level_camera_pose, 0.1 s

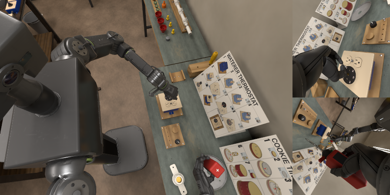R 213 662 -1, 66 26 71, -73 0 68, 35, tips 20 11 104, 17 61 106, 2 58 106, -10 56 102, -24 83 88. L 100 823 355, 4 99 11, -91 -1 42, 0, tips 15 -28 90, 16 -45 92, 6 -37 57, -8 -35 51, -17 -32 47. Base. Camera 953, -5 92 40, 100 6 0
R553665250566526571427500568035t500500500i500500500m500500500r500500500l500500500 L525706339504599511409499542000t500500500i500500500m500500500r500500500l500500500 B500500500

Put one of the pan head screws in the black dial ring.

R553665250566526571427500568021t496527493i500488497m501490497r500496499 L525708341504599511409499541000t500497499i501503498
